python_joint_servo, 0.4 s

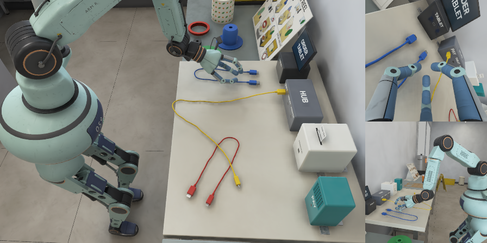R joints -35 54 109 50 -56 47, 554 233 50, 87 -13 -48, 11 -89 44, 24, tips 0 -20 146, 17 10 147, -18 11 146. Torso joints 281. Base. Camera 434 -619 812, -7 63 -78, 100 5 -5
arm.servo_j([-0.609, 0.936, 1.899, 0.868, -0.984, 0.819])
arm.gripper.move(0.024)
arm.move_thumb(0.000, -0.020, 0.146)
arm.move_index(0.017, 0.010, 0.147)
arm.move_middle(-0.018, 0.011, 0.146)
torso.move(0.281)
base.move(0.000, 0.000, 0.000)

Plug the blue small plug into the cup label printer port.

arm.servo_j([-0.557, 1.004, 1.760, 0.830, -0.910, 0.778])
arm.gripper.move(0.025)
